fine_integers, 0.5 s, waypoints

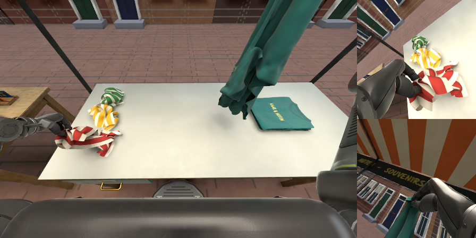R 462 -282 1681, 79 55 -26, 22 15 96, 0, tips 14 40 125, 21 52 126, 4 54 127, -13 47 122, -27 49 109. L 342 505 988, 0 0 -100, -99 -14 0, 4, tips 13 -30 125, 20 -49 125, 6 -50 127, -12 -48 122, -28 -88 110. Base. Head 0 54. Camera 64 1 1464, 59 0 -81, 0 -100 0
46197,-28181,168081,9849,18896,14436,0,1414,3968,12512,2094,5232,12623,383,5403,12708,-1252,4723,12187,-2741,4853,10946,34217,50476,98838,-23718,20599,-48,435,1337,-3015,12484,2031,-4883,12507,629,-5018,12686,-1248,-4753,12183,-2753,-8762,10970,0,0,0,-17,9419

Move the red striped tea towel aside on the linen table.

46177,-28198,168100,9849,18888,14440,0,1954,7408,10857,1862,3158,11741,475,4228,12089,-1251,4711,12182,-2747,4846,10945,33456,52905,89649,-23729,20556,3,33,1831,-6380,11100,1928,-3217,11714,447,-3869,11997,-1225,-4699,12113,-2715,-8885,10969,0,9,0,-17,9418
